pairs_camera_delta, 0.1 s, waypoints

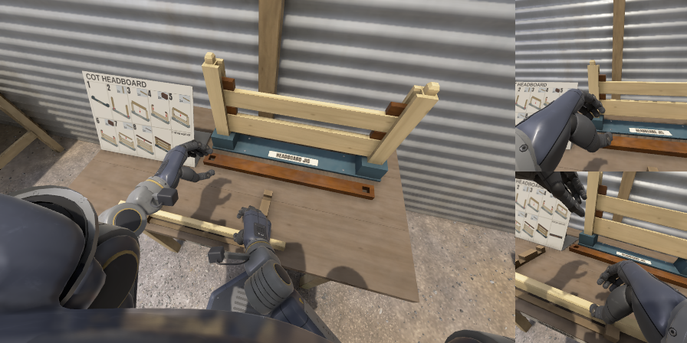R -53 156 592, -42 27 87, 24 -89 39, 40, tips 15 19 124, 21 74 125, 4 75 126, -13 75 121, -28 77 109. L -129 -25 539, 61 -2 79, 19 97 -12, 40, tips 15 -19 124, 21 -74 125, 4 -74 125, -12 -75 122, -27 -77 110. Base. Camera 1380, 0 -55 -83

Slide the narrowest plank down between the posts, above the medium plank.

R: position x=-20 y=+10 z=+7 rotation rx=-0.3 ry=+0.7 rz=+0.3 grip=-1 thumb thumb_x=+0 thumb_y=+0 thumb_z=+0 index index_x=-1 index_y=+0 index_z=+0 middle middle_x=+0 middle_y=+0 middle_z=+0 ring ring_x=+0 ring_y=+0 ring_z=+0 little little_x=+0 little_y=+0 little_z=+0 | L: position x=-101 y=+96 z=+40 rotation rx=-9.3 ry=-0.9 rz=+15.4 grip=-1 thumb thumb_x=+1 thumb_y=+0 thumb_z=+0 index index_x=+0 index_y=+0 index_z=+0 middle middle_x=+0 middle_y=+0 middle_z=+0 ring ring_x=+0 ring_y=+0 ring_z=+0 little little_x=+0 little_y=+0 little_z=+0 | base forward=+0 left=+0 turn_left=+0.0
